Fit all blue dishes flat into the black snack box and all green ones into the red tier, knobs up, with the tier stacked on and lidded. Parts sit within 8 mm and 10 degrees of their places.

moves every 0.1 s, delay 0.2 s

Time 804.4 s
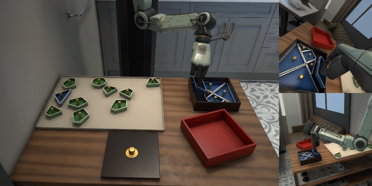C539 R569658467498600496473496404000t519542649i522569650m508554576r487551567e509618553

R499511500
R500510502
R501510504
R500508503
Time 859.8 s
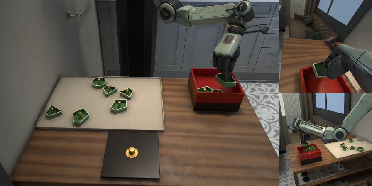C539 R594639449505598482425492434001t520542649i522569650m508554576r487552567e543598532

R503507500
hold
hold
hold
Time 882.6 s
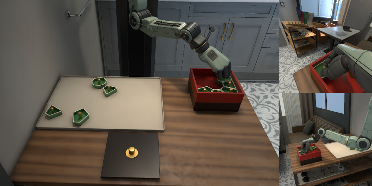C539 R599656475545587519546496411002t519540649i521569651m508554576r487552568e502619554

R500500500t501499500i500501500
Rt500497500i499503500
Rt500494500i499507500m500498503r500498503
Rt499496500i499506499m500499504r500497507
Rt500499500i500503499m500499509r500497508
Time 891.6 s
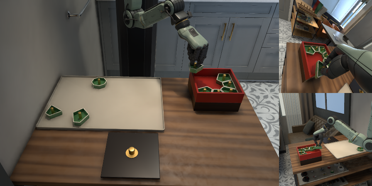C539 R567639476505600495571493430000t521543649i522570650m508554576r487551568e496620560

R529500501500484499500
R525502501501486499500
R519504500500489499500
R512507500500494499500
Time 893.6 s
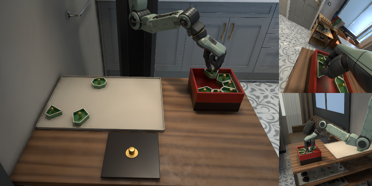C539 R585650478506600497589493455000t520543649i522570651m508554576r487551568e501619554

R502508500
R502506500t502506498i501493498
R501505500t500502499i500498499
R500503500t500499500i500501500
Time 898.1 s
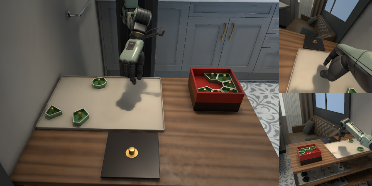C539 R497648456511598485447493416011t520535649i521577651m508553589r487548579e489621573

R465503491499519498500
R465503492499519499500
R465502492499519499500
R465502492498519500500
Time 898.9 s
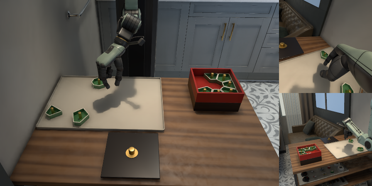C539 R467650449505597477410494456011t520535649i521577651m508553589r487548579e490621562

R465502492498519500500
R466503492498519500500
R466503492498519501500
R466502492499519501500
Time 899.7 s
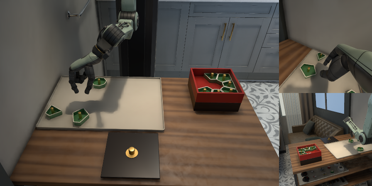C539 R436652441490596472401494513011t520535649i521577651m508553589r487548579e485617540

R466503491498519501500
R467505491498519501500
R468507492499518501500
R470508492499516501500
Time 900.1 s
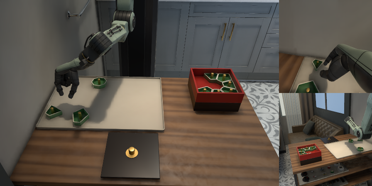C539 R420654437481595473409494542011t520535649i521577651m508553589r487548579e480611527

R475510493499513501500
R481512495499511501500
R489512497499507501500
R496511499
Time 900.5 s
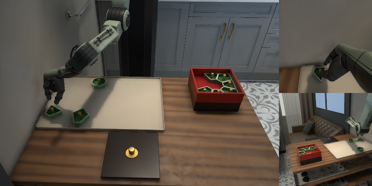C539 R409659434475594477421494560011t520535649i521577651m508553589r487548579e474604515

R500507501
hold
hold
hold
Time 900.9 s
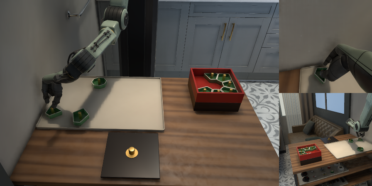C539 R408662434474594477422493562011t520535649i521577651m508553589r487548579e473603513

R500506499
R501512499
R501514499
R500512499t500503500i500496500
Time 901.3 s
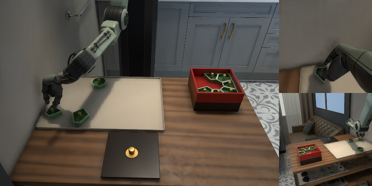C539 R408665434474594477422493562011t520535649i521577651m508553589r487548579e473603513

R500507500t500506500i501493500
R500504500t500506500i501493500
Rt500506500i501493500
Rt500505500i501493500
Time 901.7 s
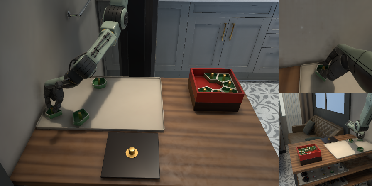C539 R408669434474594477422493562003t520540649i522571651m508553589r487548579e473602512

Rt500502499i500496499
Rt501506498i501493497m500500498r500500499
Rt501509497i501492496m500500496r500500496
R500499500
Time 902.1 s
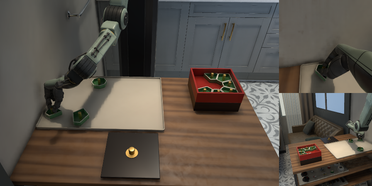C539 R408669434474594477422494562001t520541649i522569651m508553589r487548579e473602512

R500492500t500509497i501491497m500500496r500500496
R502485501500499500500m500500496r500500497
R511480503500496500500t501509498m500500496r500500497
R523479505500492500500m500500496r500501497
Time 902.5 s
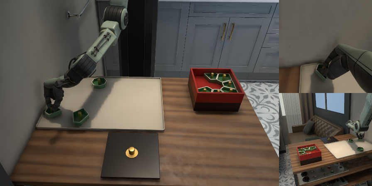C539 R408665434474594477421494561000t519542649i522569650m508553583r487549574e474603513

R534482507500487500500
R542487508500484500500m500500497r500501497
R545491510500482500500m500500497r500501497
R546492510500481500500
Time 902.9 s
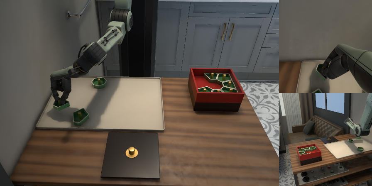C539 R420658436478594473413494549000t519542649i522569650m508553580r487549571e479609522

R547493509500482500500m500501497r500501498
R547494509500482500500
R547495509500481500500
R547495509500481500500
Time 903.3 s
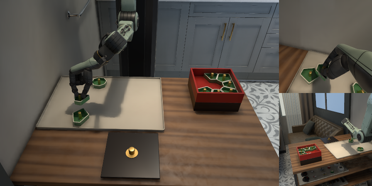C539 R443654440487594467402493520001t519542649i522569650m508554576r487551568e488617541

R547494509500481499500
R547494509500481499500
R547494509500482499500
R547494509500482499500
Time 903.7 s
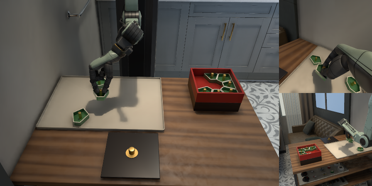C539 R465651444497594465401493492001t519542649i522569650m508554575r487551567e491620554

R547494509500481499500
R547494508500481500500
R547494508500481500500
R547494508500481499500
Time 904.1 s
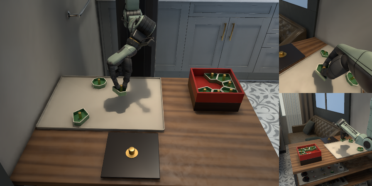C539 R486648448506594466407493465001t519542649i522569650m508554575r487551567e491621563

R547494508500481499500
R548494508501481499500
R548494508501481499500
R547494508500481499500
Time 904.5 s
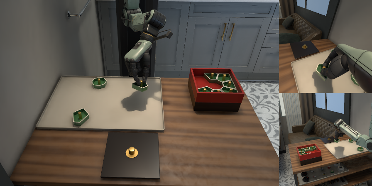C539 R507645452515594469420493440001t519542649i522569650m508554575r487551567e490621568

R547494508500481499500
R548494508500481498500
R548493507500481498500
R548493507500481499500
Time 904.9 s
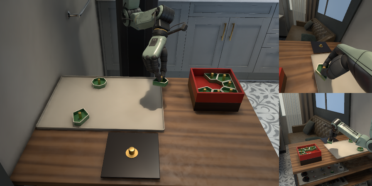C539 R528643456523594475440493420001t519542649i522569650m508554575r487551567e490621568

R548494507500481499500
R548495508500481499500
R546496507500482499500
R542497506501483499500
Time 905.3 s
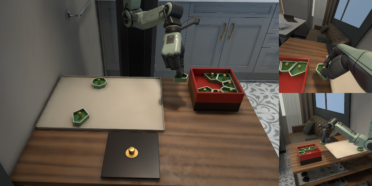C539 R549640459529594482465493407001t519542649i522569650m508554575r487551567e493621565

R536500506501485499500
R529503504500488499500
R520505503500492499500
R512506502500495499500
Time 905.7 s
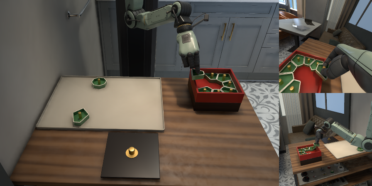C539 R565640462533594489486494401001t519542649i522569650m508554575r487551567e496621561

R506504501
hold
hold
hold
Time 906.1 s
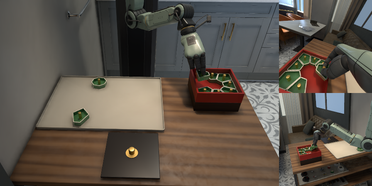C539 R569642463534594491491494401001t519542649i522569650m508554575r487551567e496621561

R499501498504500500500
R499503497507500500500
R499507498
R499511500
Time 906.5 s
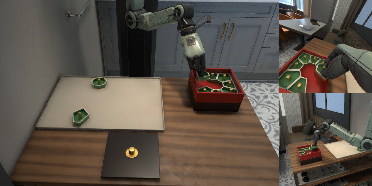C539 R569642463534594496491499400001t519542649i522569650m508554575r487551567e498620559

R498513501
R497513501
R498513500
R500512499
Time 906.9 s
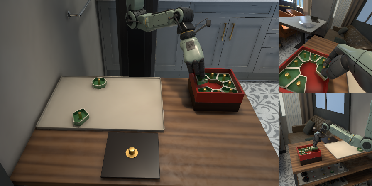C539 R568648463534594497491500400001t519542649i522569650m508554575r487551567e497620560

R500510498
R499509497
R499508498
R500507499t502507498i501494499r500501500
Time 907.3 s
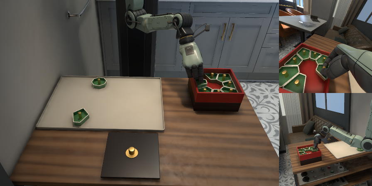C539 R568653462534594497491500400001t519542649i522569650m508554575r487551567e496621561

R500505500t500502499i500498499r500501500
R500503500t500499500i500500499r500499500
R500501500i500500499r500499500
Rt500499500i500501500
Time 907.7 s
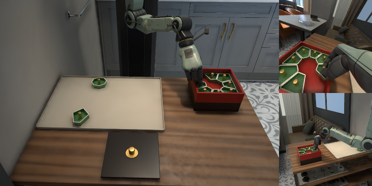C539 R568655461534594497491500400002t519540649i521569650m508554575r487551567e496621561

Ri500501500
Rt500497500i499503500
Rt500496500i499505500m500498503r500499503
Rt500498500m500499505r500499506
R500499500m500499509r500498509
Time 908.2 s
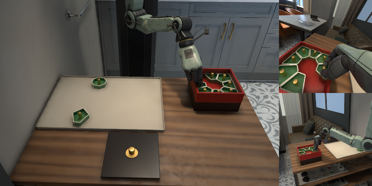C539 R568655461534594497491500400006t519538649i521573650m508553576r487550568e496621561

R500492500m500500508r500499507
R498484500t500499500i500501500m500500504r500499505
R492477498500500501500t500498500i500502500m500500503r500500503
R483475495500501502500m500500503
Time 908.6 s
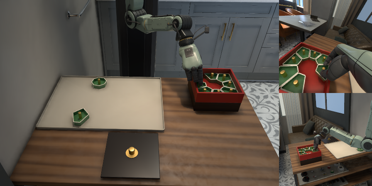C539 R567652461534594496490500400008t519537649i521576650m508552585r487548577e496621561

R469482491500501503500
R456491487500501504500m500500503r500500501
R450498486500501504500
R450502486500501504500
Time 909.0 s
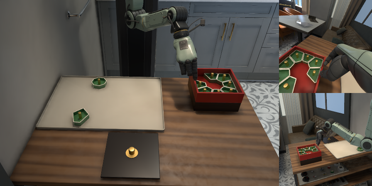C539 R554644458530595496489499401011t519535649i521578650m508552588r487548579e495621560

R450504486500501504500
R451504486500501504500
R451505486500502505500
R450505487499502505500
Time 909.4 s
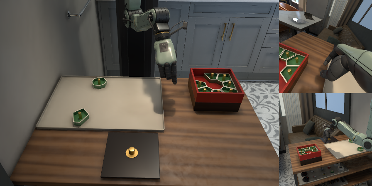C539 R532645451525597496488499401011t519535649i521578650m508552590r487548580e492621562

R450504486499501505500
R451504486500501505500
R451505486500502504500
R451505486499502504500
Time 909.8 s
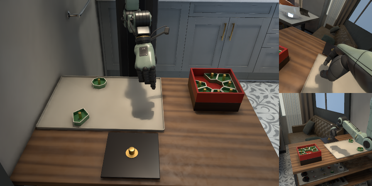C539 R509647445519598495487498401011t519535649i521578650m508552590r487548580e491621560

R451505486499501505500
R450504486500501505500
R450504486500502505500
R451505486499502505500
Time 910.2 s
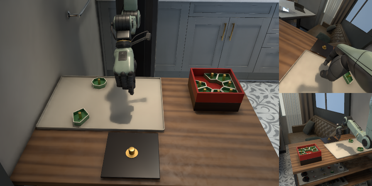C539 R490649440514599494485496401011t519535649i521578650m508552590r487548580e489620556

R451505486499502505500
R451504487500501505500
R451505487500501504500
R452506486499502504500
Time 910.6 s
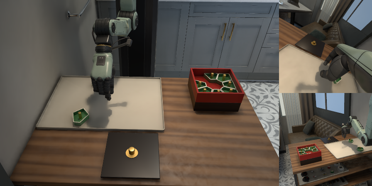C539 R464652433506600494484495401011t519535649i521578650m508552590r487548580e484618547

R455509487499502505500
R460511489500501504500
R468513491500501503500
R477514494499501503500
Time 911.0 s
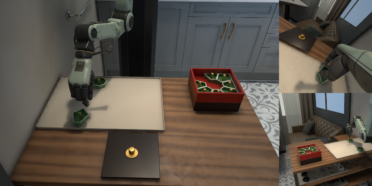C539 R444656427501600494482494402011t519535649i521578650m508552590r487548580e477616539

R489513497
R497511499
R501506500
R501502500
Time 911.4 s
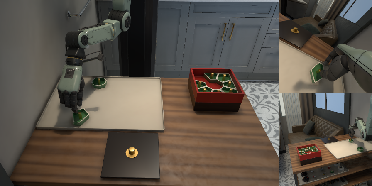C539 R437662426499600493481493402011t519535649i521578650m508552590r487548580e475615537

hold
hold
R501506501
R501512501
R501514500
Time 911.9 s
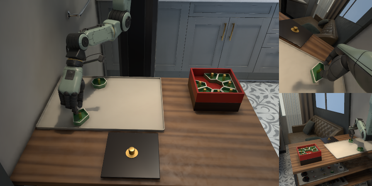C539 R437662426499600493481493402011t519535649i521578650m508552590r487548580e475615538

R500512500t500503500i500498500
R500508500t500506500i500495500
R500504500t500506500i500495500
R500502500t500506500i500494500
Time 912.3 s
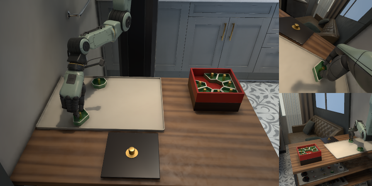C539 R438668426499600493481493402009t519536649i521577650m508552590r487548580e476615538

Rt501505500i501494500
Rt500506500i501494500
Rt500503499i500497499
R500500500501500500500t501507497i501494497m500500497r500500498
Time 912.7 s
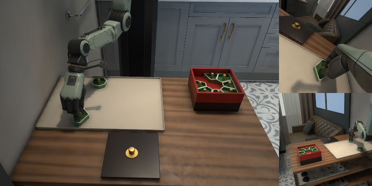C539 R438669426499600493481493402000t519542649i521571651m508552590r487548580e476615538

R500499500t501509497i501492497m500499496r500500496
R500492499t501508497
R502485501t501508498i502491498m500500496r500500496
R512480505500498500500m500500496r500500497
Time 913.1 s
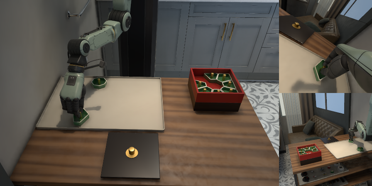C539 R438668426499600494481494402000t519543649i521570650m508552587r487548577e475615538

R524478509500495500500m500500496r500500497
R536480513500493500500t501509497i501492497m500500496r500501497
R545485516500491500500
R549489518500490500500m500500496r500501497
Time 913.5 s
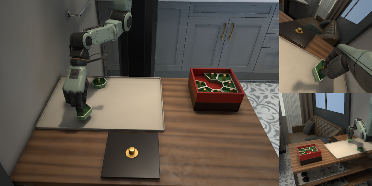C539 R445659428499600493486493401000t519543649i522570651m508552582r487549573e479617542

R550491519501490499500
R550492519501490499500m500501497r500501497
R550492518500490499500
R551492518500490499500
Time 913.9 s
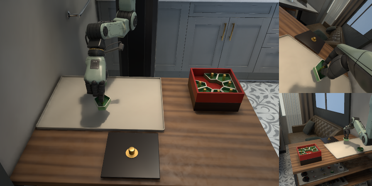C539 R464655435499600493499493400000t519543649i522570650m508552578r487550570e484619550

R551492519501490499500m500501499r500501499
R550492519501490499500
R550492518500490499500
R550492518500490499500
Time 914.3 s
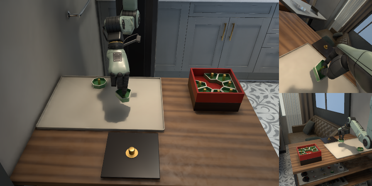C539 R489651445500600493515494401000t519543649i522570650m508553576r487551568e489621560

R551492518501490499500
R551492519501490499500
R550492518500490499500
R550492518500490499500
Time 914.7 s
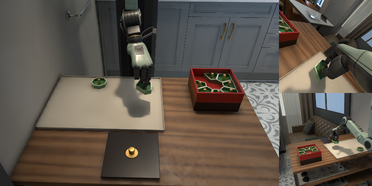C539 R511647453501600494529494405000t519543649i522570650m508554576r487551567e490621565

R551492519501490499500
R550492519501490499500
R550492519500490498500
R551492518500490498500
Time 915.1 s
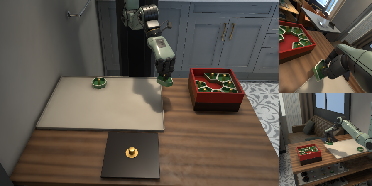C539 R533644461502600494543494410000t519543649i522570650m508554576r487551567e491621565

R551492518501490499500
R549494517501490499500
R545496516500491499500
R538499514500492499500t502508498
